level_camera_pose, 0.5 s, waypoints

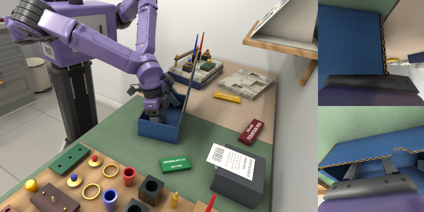R 40 448 538, 26 96 -7, 26 0 96, 60. L 110 435 676, 68 72 -9, 26 -12 96, 21. Base. Camera 466, 4 57 82, 100 -8 0
R510612384526596493526500596060 L528609419568572491526488596021 B500500500

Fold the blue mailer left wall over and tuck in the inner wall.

R510612384525597493526500597060 L529611419570571491526487596021
